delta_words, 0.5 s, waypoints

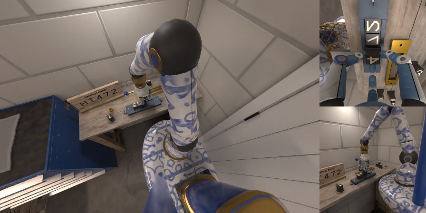R -105 602 386, 0 100 0, 13 0 99, 30, tips 0 -25 147, 23 13 147, -15 8 144. Base. Camera 687, 0 88 48, 100 0 0

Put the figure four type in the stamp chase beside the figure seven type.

R left 3 down 10 near 5 tipaway 6 tipleft 3 close 15t500511496i490487494m502499499 B500500500
